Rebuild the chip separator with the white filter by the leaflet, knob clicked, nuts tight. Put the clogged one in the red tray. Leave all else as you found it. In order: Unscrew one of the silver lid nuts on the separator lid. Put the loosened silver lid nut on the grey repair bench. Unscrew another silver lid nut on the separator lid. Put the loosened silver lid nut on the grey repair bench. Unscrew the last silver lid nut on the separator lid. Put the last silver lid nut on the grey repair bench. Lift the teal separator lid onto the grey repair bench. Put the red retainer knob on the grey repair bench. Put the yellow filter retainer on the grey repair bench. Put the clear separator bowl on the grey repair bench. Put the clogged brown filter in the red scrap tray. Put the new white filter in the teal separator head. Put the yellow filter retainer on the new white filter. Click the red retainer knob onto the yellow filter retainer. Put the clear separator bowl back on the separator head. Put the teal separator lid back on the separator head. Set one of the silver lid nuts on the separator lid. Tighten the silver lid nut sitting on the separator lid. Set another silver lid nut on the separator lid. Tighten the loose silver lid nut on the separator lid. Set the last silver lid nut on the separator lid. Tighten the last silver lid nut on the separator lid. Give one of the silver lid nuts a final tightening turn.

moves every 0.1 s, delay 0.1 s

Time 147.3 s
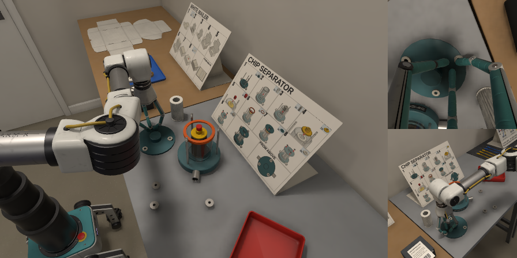C546 R449674415500600500556500583015t500486699i512507700m488507700e453591324

R499502501
R499501500
R499500499
R500499498
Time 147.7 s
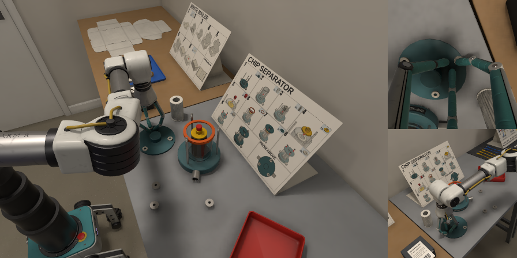C546 R449675415500600500556500583015t500486699i512507700m488507700e453592324

R500499498
R500499499
hold
hold
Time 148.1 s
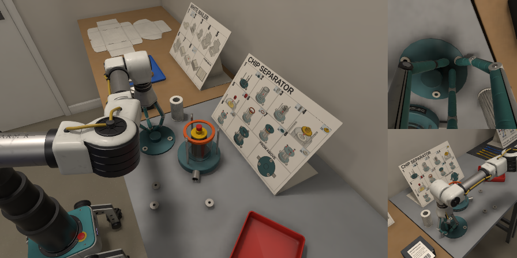C546 R450675415500600500556500583015t500486699i512507700m488507700e453592323

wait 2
R499499500
R500499500
R500498500
R500496500
R499493500
R499489500
R498483501
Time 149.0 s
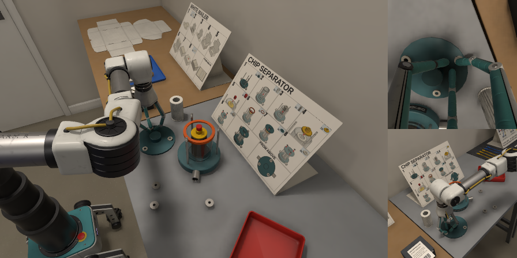C546 R450673414500600500556500583015t500486699i512507700m488507700e453591323

R499479501
R499482501
hold
hold
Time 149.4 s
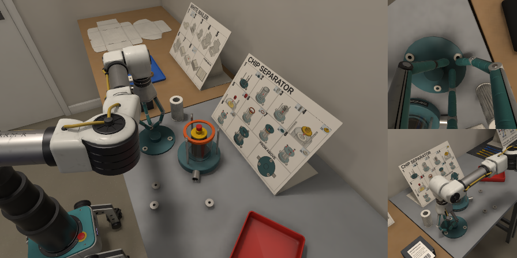C546 R450668415500600500556500583015t500486699i512507700m488507700e453589323

hold
hold
R501486498e501491499
R506475495499499499500e502484494
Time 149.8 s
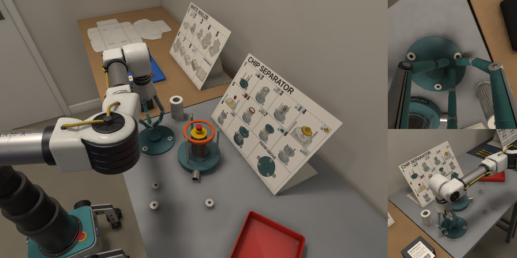C546 R450667414500600500556500583015t500486699i512507700m488507700e453588323

R519473486500498499500e503483485
R530481476
R537497472500498500500
R536511472500498500500
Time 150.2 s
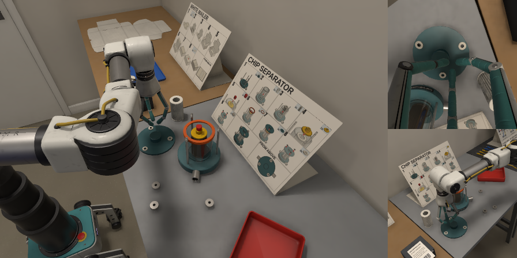C546 R460661408500600500554500584015t500486699i512507700m488507700e454584317

R526522480499497500500
R514526488
R506520495
R501511499500499500500
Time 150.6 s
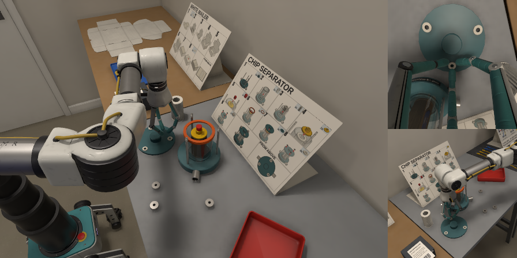C546 R465668403500600499552501585015t500486699i512507700m488507700e454588313

hold
hold
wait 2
R499505501
R499511501
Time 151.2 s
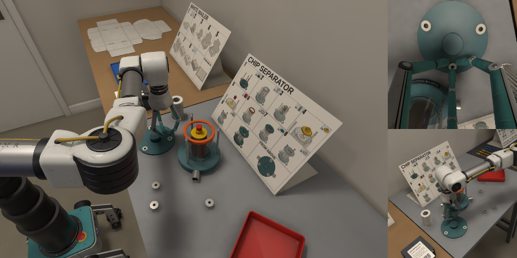C546 R465669403500600500552500585015t500486699i512507700m488507700e454588313

R499514501
R499512501
R499508501
R499505500
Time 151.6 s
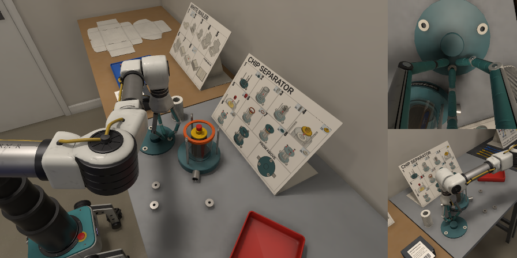C546 R465673404500600500552500586015t500486699i512507700m488507700e454591313

R499503500
R499502500
R500501500
R501500499
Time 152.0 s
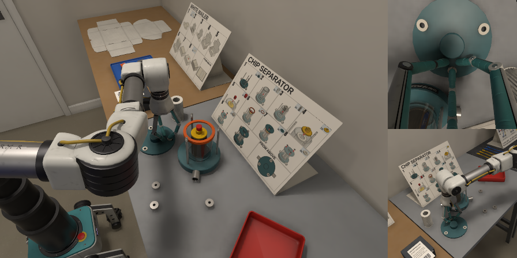C546 R465675404500600500552500586015t500486699i512507700m488507700e454591313

R502500499
R502499498m499501500
R503499498
hold
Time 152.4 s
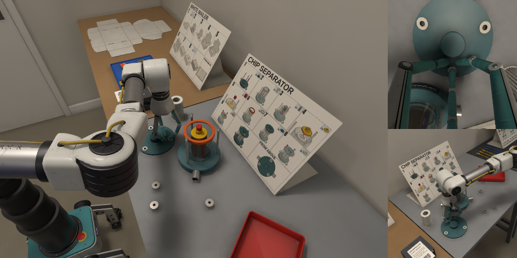C546 R466675403500600500552500585015t500486699i512507700m489507699e454591313

R502499499
R500499500
Rm499501500
hold
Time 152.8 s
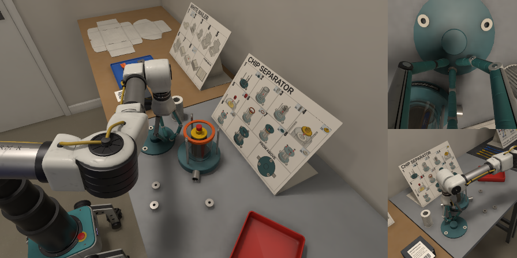C546 R467675403500600500552500585016t500486699i512507700m488507699e454591313

Rm498501501
hold
Rm499500501
R499498500
R499496500e501495500
R499493500
R499489501
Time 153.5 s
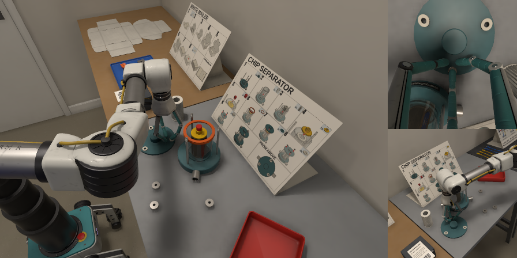C546 R467674403500600500552500586016t500486699i512507700m487508700e454590313

R498483501m501500499
R498479501
R499482501
hold
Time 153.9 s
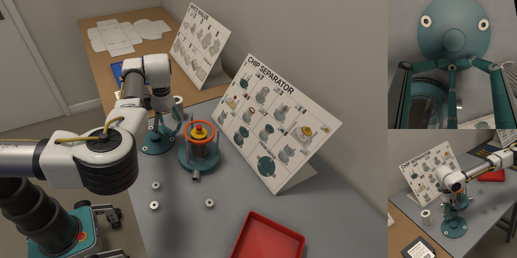C546 R467669403500600500552500585016t500486699i512507700m488507699e454588312

R499495500
hold
hold
hold
R498483501500493500500t500497500i503502500m497501500
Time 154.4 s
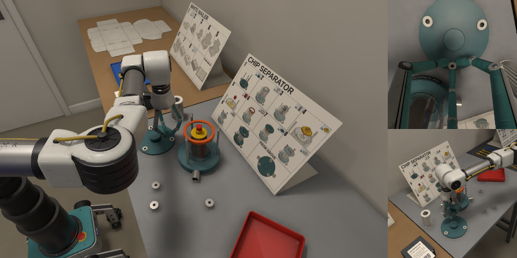C546 R467668403500600500552500586016t500486699i513507700m488507699e454587312

R498466501500485500500t500492500i507504500m492504500
R499447501500479499500t500492500i507504500
R499437500500477499500e500468497
R499432499500476500500e500466500
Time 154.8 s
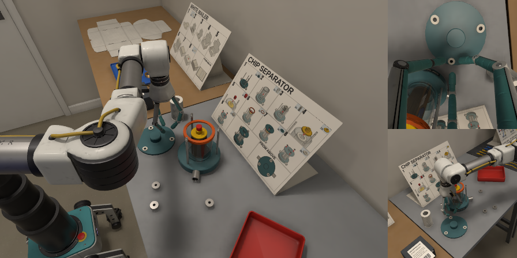C546 R467655403500600500536500593032t500477699i520511700m480511699e454581312

R502432498500476500500e499465499
R514441490499476500500
R528452481499476500500
R541468471499476500500
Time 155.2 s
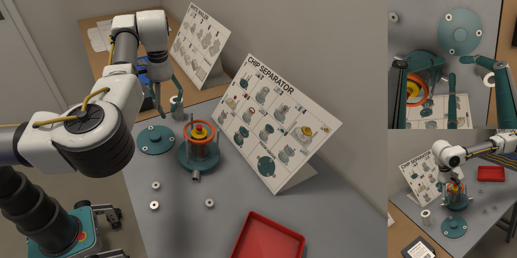C546 R471636400501600500510500599033t500477699i520511700m480511699e454571310

R549482465500476501500
R552493463500475500500
R552497464500475500500
R546499468500475499500
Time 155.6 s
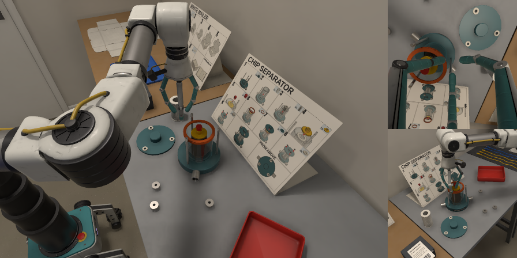C546 R487632389500600500483500599033t500477699i520511700m480511699e454571304

R538499474499477499500
R524499483499483499500
hold
hold
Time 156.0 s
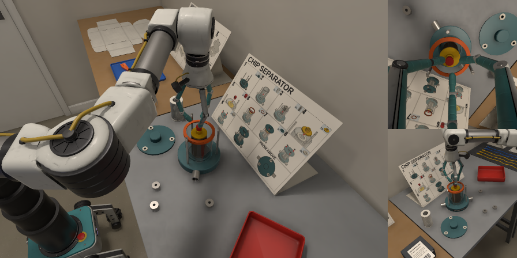C546 R497632382500600500464500593033t500477699i520511700m480511699e454572302

hold
hold
hold
R499507500e500500499
R499516500500499500500
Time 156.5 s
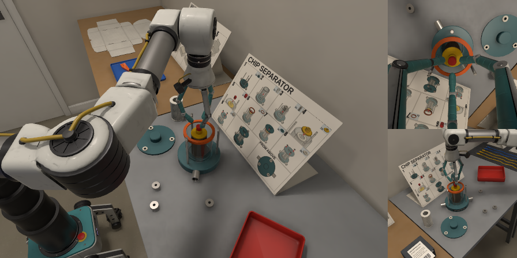C546 R497633382500600500463501593033t500477699i520511700m480511699e454572302

R499520500
R499519501
R498513500
hold
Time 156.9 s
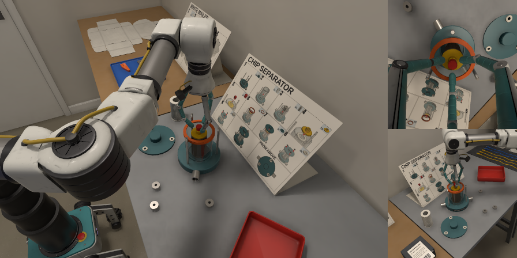C546 R497639382500600500462500592033t500477699i520511700m480511699e454574302

hold
hold
hold
Rt500504500i495497500m504498500
hold
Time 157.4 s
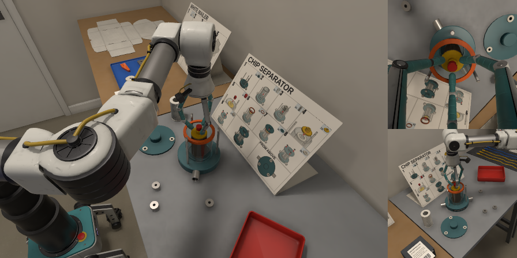C546 R497640382500600500462500592031t500478699i519511700m481511699e454574301

Rt500504500
Rt500504500i496498500m504498500
Rt500504500
Rt500501500i499499500m501500500
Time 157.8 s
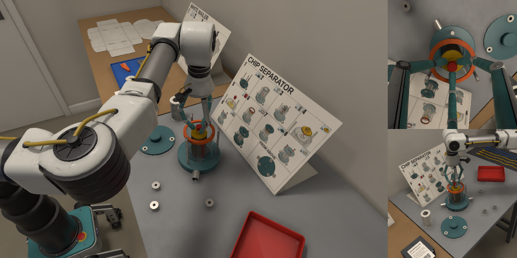C546 R497640382500600500462500592019t500484699i513508700m486508699e454574301

Rt500509497i487492495m512493496
Rt500519493i475486489m523486490
R499497501t500519493i475486488m524486489
R499494501t500516494i477488489m522487490
R499492501t500514495i479489491m519489492
